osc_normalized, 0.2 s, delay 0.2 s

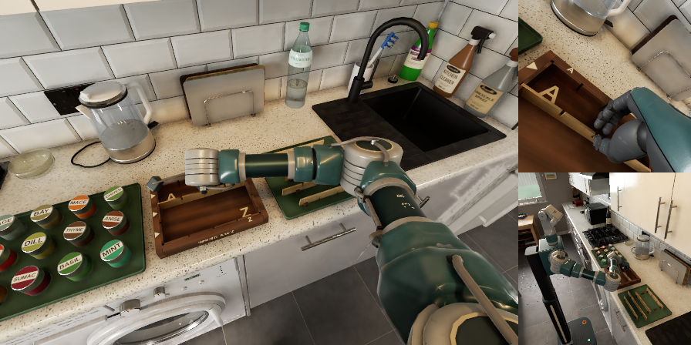R 578 -22 961, 3 -3 -100, 100 3 3, 8, tips 15 36 124, 24 58 126, 7 58 126, -10 43 57, -22 41 52. Base. Head -20 49. Camera 128 -30 1506, 62 -23 -75, -34 -94 0

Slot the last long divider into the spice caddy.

[-0.058, -0.264, 0.024, 0.006, 0.011, 0.000, 0.63, 0.000, 0.000, 0.000, 0.000, 0.000, 0.000, 0.000, 0.000, 0.000, 0.000, -0.011, 0.018, -0.003, 0.006, 0.003, 0.000, 0.000, 0.000, 0.000, 0.000]
